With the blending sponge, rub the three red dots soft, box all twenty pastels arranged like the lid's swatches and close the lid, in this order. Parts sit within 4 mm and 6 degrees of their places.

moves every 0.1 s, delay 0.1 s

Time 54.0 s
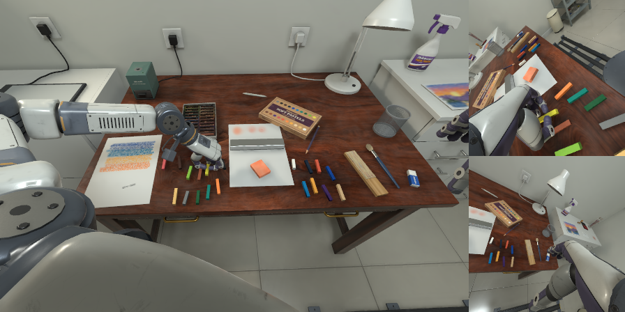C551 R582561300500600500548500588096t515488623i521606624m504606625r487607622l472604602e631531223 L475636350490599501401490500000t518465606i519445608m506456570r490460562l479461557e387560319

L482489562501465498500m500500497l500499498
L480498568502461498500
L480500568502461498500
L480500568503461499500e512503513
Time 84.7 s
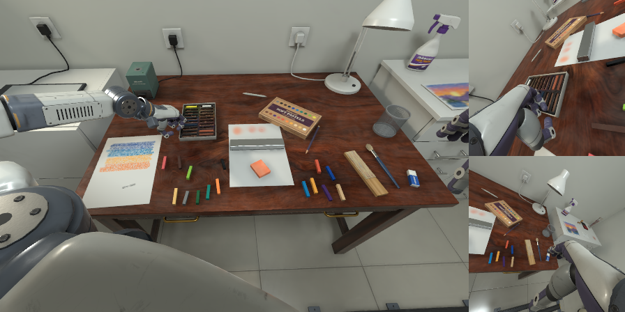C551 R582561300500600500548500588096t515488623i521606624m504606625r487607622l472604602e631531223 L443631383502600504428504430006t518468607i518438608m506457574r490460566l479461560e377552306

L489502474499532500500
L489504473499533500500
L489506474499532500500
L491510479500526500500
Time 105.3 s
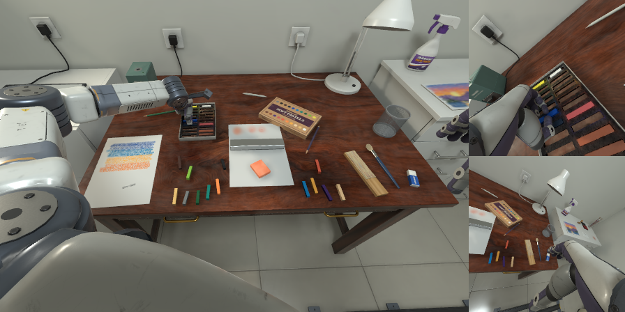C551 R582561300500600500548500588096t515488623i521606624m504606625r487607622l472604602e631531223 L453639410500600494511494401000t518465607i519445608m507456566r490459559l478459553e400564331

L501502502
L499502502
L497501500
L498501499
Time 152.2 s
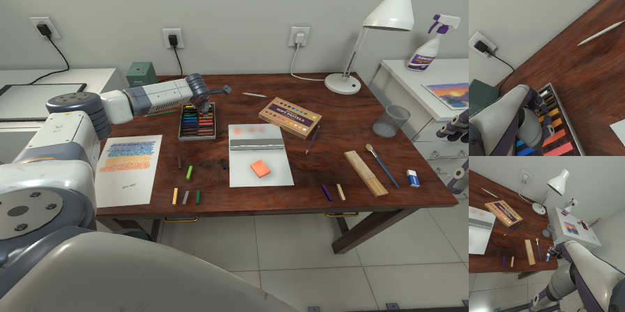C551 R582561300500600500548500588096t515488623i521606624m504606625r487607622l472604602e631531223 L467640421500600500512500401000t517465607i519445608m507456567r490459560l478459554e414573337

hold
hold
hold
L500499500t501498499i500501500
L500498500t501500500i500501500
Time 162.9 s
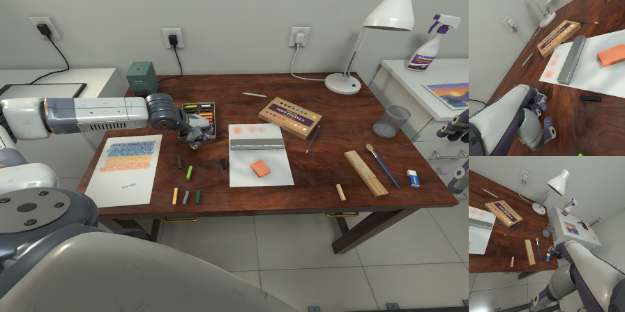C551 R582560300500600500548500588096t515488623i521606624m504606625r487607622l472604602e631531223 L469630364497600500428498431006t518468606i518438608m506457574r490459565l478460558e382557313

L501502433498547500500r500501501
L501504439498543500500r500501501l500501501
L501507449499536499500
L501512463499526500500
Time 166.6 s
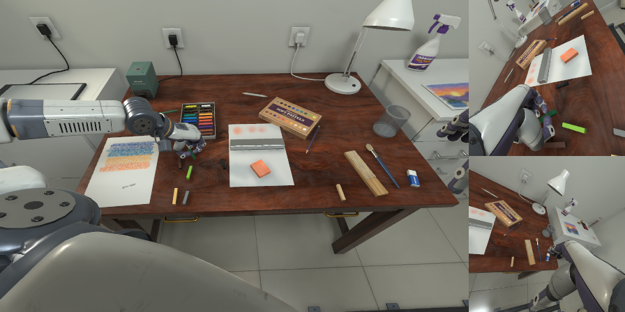C551 R582560300500600500548500588096t515488623i521606624m504606625r487607622l472604602e631531223 L462629362498600499420497441000t518465606i519445608m507457567r490459560l479459554e377552307

L485500578502463500500e519515527
L485500578502462500500e524514530
L486500577502463500500
L486501574501464500500
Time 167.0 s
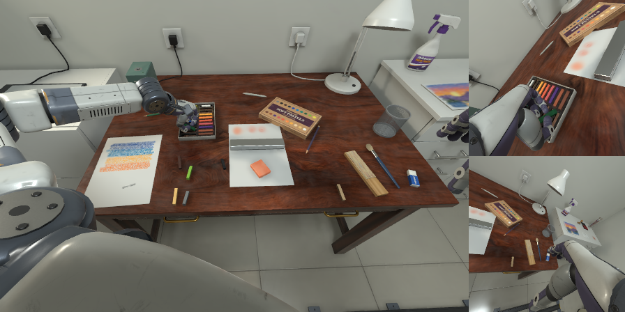C551 R582560300500600500548500588096t515488623i521606624m504606625r487607622l472604602e631531223 L456629393499600499460498408000t518465606i519445608m507457567r490459560l479459554e385558317

L487503569502467500500
L489508561502470500500
L492514545501478501500
L496518527501487501500
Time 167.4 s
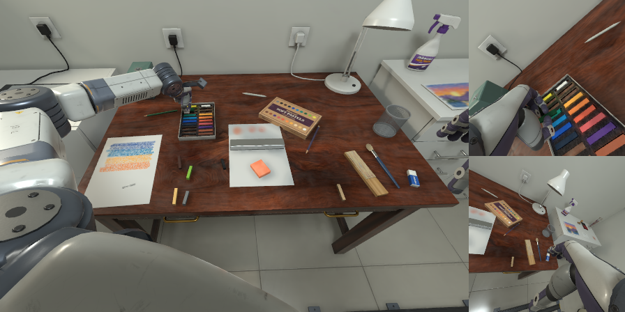C551 R582560300500600500548500588096t515488623i521606624m504606625r487607622l472604602e631531223 L451631419501600500503500400000t518465606i519445608m507457567r490459560l479459554e399565330

L498517512501494501500
L499512504
L500506501
hold
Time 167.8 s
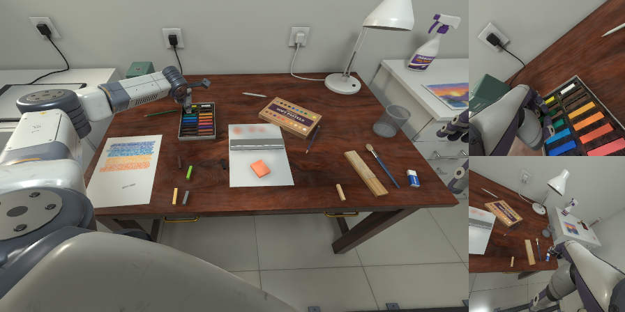C551 R582560300500600500548500588096t515488623i521606624m504606625r487607622l472604602e631531223 L450637424500600500512500401000t518465606i519445608m507457567r490459560l479459554e406569334

hold
hold
L500504501496503500500
L501508502492505499500
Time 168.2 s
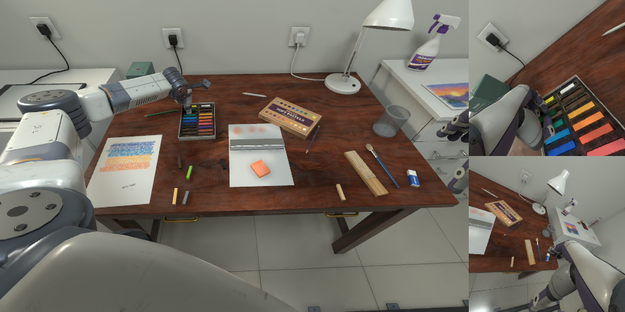C551 R582560300500600500548500588096t515488623i521606624m504606625r487607622l472604602e631531223 L450637424500600500511500401000t518465606i519445608m507457567r490459560l479459554e406569334

L502508503493505499500
L501506502
L501503500
L501502498
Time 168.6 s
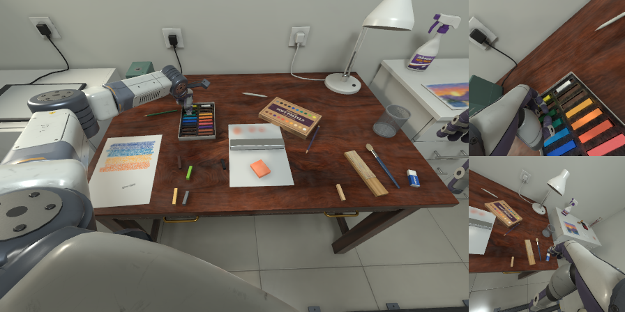C551 R582561300500600500548500588096t515488623i521606624m504606625r487607622l472604602e631531223 L450640425500600492506492400000t518465606i519445608m507457567r490459560l479459554e409570335

L502501499
L500501501
L499501501
L497501500
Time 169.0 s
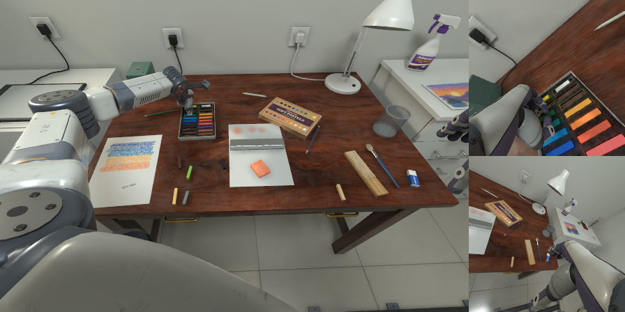C551 R582560300500600500548500588096t515488623i521606624m504606625r487607622l472604602e631531223 L451640425500600492506492400000t518465606i519445608m507457567r490459560l479459554e409570335

hold
L500500500
hold
hold
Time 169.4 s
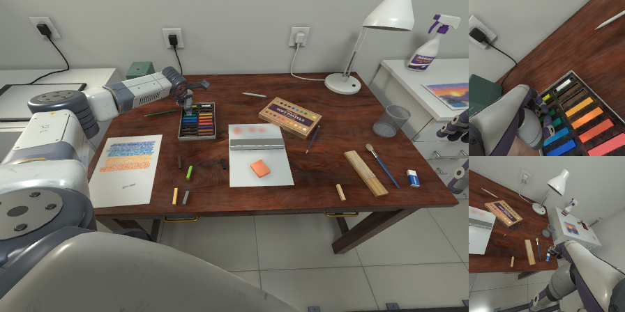C551 R582560300500600500548500588096t515488623i521606624m504606625r487607622l472604602e631531223 L450641425500600493506493400000t518465606i519445608m507457567r490459560l479459554e409570335

hold
hold
L500499500t500498499i500502499
Lt501500500i500501500
L500498500t500502500i500498500
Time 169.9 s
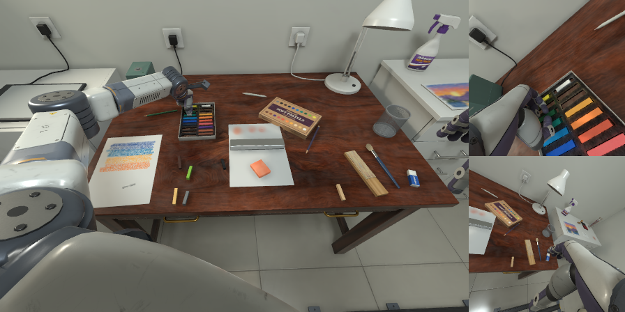C551 R582560300500600500548500588096t515488623i521606624m504606625r487607622l472604602e631531223 L450640425500600493506492400000t518465606i519445608m507457567r490459560l479459554e409570335

L500497500t500505500i500496500
L500488499t499503500i499494500m500500501r500500501l500500501
L501480493500503500500t500501500i499495500m500500504r500500502l500501502
L503475472500515500500t500499500m500500505l500501504
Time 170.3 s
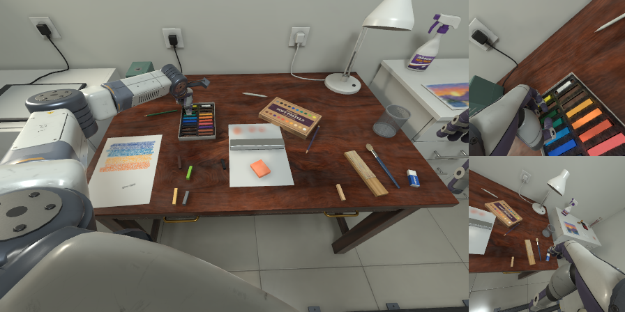C551 R582560300500600500548500588096t515488623i521606624m504606625r487607622l472604602e631531223 L451637424500600493506493400006t517469606i518440608m507457568r490459560l478459554e408570335

L506478448500529500500m500500505r500500502e456479473
L507486429500538500500t500499500m500500502r500500502l501501503e451477465
L509495421499542500500m500500502r500500502l500500502e456478463
L510502418499545500500r500500502
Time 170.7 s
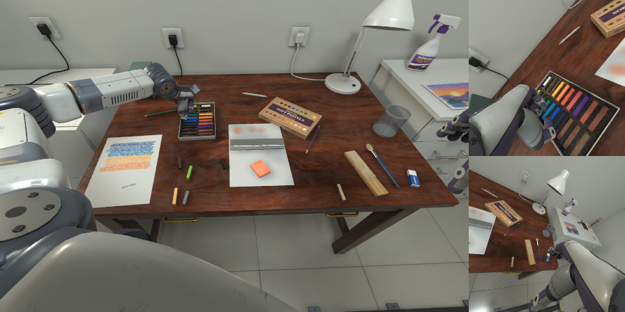C551 R582560300500600500548500588096t515488623i521606624m504606625r487607622l472604602e631531223 L453630399496600494460493409006t518468606i518438608m507457573r490459563l479461558e390560322

L510502419499545499500r500500502l500500501
L510502419499545499500r500500502
L510501419499545499500
L510502420499544499500
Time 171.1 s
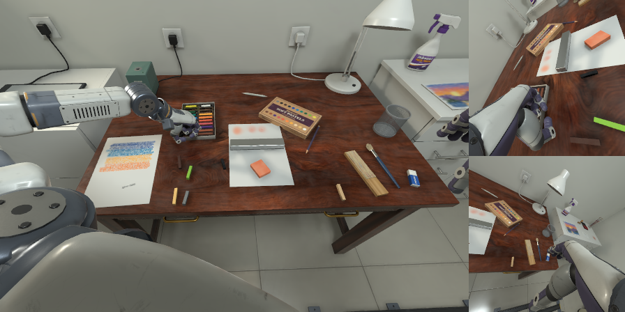C551 R582560300500600500548500588096t515488623i521606624m504606625r487607622l472604602e631531223 L457630371493600497418493443005t518468606i518438608m507457574r490460565l478461559e381555312

L509502424499542499500
L508504431499538500500
L507507441499532500500
L505512459499523500500
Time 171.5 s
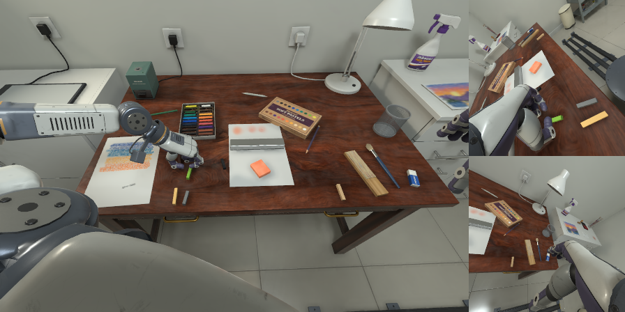C551 R582560300500600500548500588096t515488623i521606624m504606625r487607622l472604602e631530223 L460631342492600501400492494005t518468606i518438608m507457574r490459566l478461559e376550304

L503516474499515500500
L501513489
L500508496
L500503500
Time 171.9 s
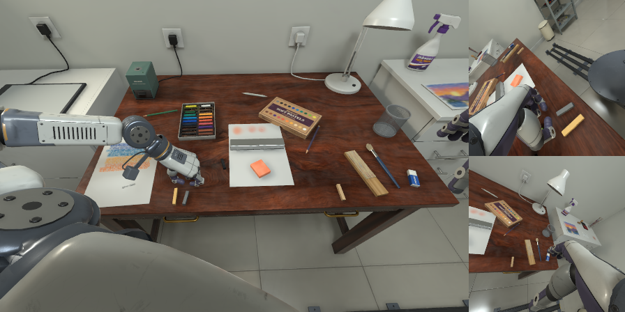C551 R582560300500600500548500588096t515488623i521606624m504606625r487607622l472604602e631530223 L461636333492600501401492512005t518468606i518438608m507457574r490459566l478461559e376551305

hold
hold
hold
L499504493
L498508485500501500500
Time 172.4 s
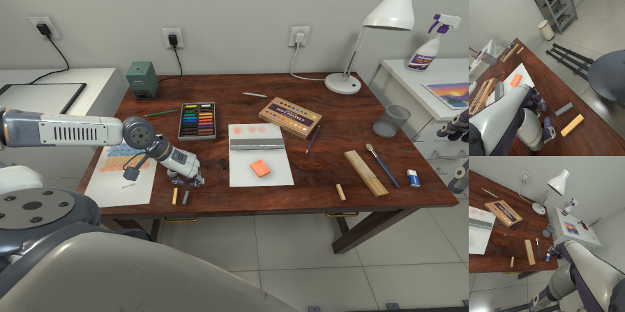C551 R582560300500600500548500588096t515488623i521606624m504606625r487607622l472604602e631530223 L461636333493600501401492512005t518468606i518438608m507457574r490459566l478461559e376551305

L497511480
L498512481
L498511486
L499508492
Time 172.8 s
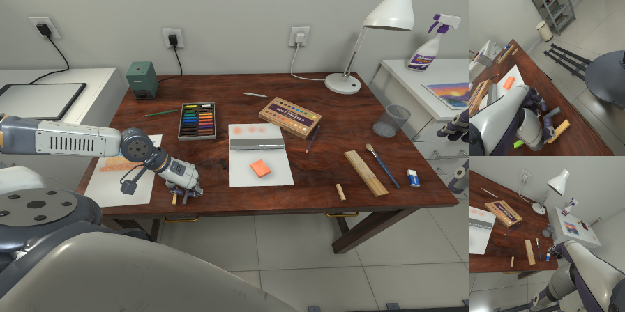C551 R582560300500600500548500588096t515488623i521606624m504606625r487607622l472604602e631530223 L460641326492600501401492513005t518468606i518438608m507457574r490459566l478461559e376550304

hold
hold
hold
Lt500495500i501505500
hold
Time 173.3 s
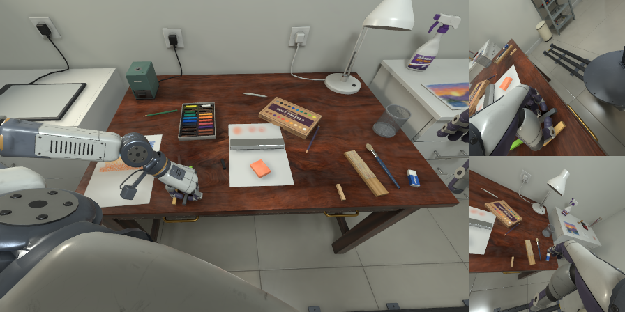C551 R582560300500600500548500588096t515488623i521606624m504606625r487607622l472604602e631530223 L460642324493600501401492513004t518467606i518439608m507457574r490459566l478461559e376550304

Li501505500
Li500505500
Lt500503500i500501500
L500501500t500500498i500502498m500500499r500500499l501500499
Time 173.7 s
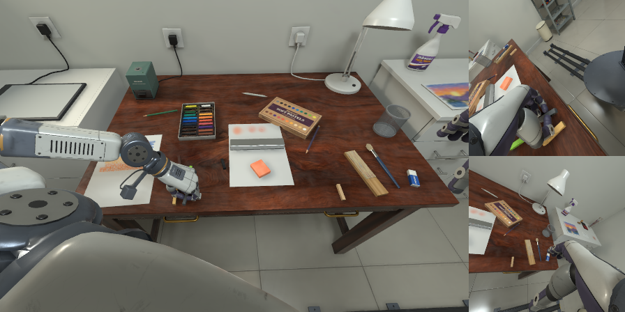C551 R582560300500600500548500588096t515488623i521606624m504606625r487607622l472604602e631530223 L460642324493600501401492513000t517464607i519444608m507457574r490459566l478461559e376550304

L500496500m500500497r500500497l501500497
L500485500t500497499i500503499
L499474509500492499500m500500497r500500497
L497467525501480499500m500500497r500500497l500500498
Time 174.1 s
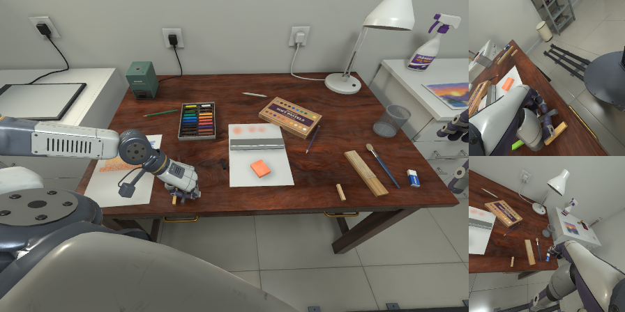C551 R582560300500600500548500588096t515488623i521606624m504606625r487607622l472604602e631530223 L460639324493600501401493513000t517465606i519444607m507457571r490460563l479461557e375549303

L495471542501467499500i501503499m500500497l500500498
L494484553501459499500m500500497r500499498l500499498
L494495558501455498500m500499498r500499498
L494500558502454498500
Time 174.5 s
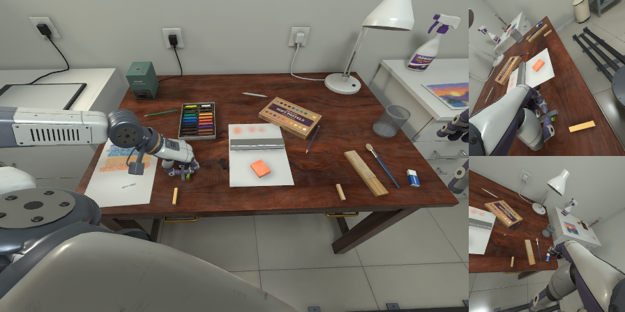C551 R582560300500600500548500588096t515488623i521606624m504606625r487607622l472604602e631531223 L458629342494600499406494466000t517465606i519445608m507457567r490459560l479460555e373545299

L494500558502455499500
L494500558502454499500
L494500558502454499500
L493501558502454499500
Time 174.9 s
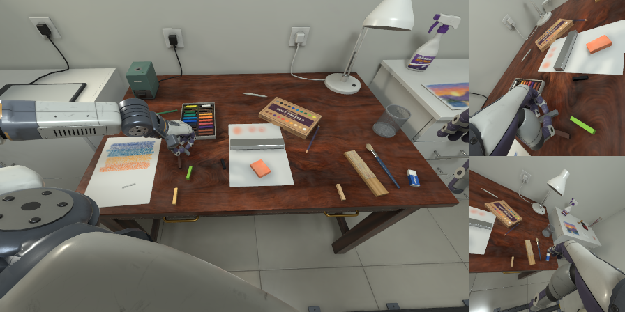C551 R582560300500600500548500588096t515488623i521606624m504606625r487607622l472604602e631530223 L456629365497600498445497417000t517465606i519445608m507456567r490459559l479460554e376550305

L494503554502457499500e522519532
L495507547502462499500
L496511537502470500500
L497518523501481501500
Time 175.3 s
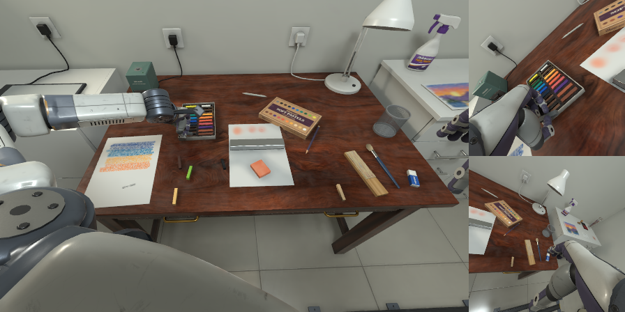C551 R582560300500600500548500588096t515488623i521606624m504606625r487607622l472604602e631531223 L453631386500600499498499400000t517465606i519445608m507456567r490459559l479460554e384558316

L499518512501490501500
L500513504
L500507501
hold
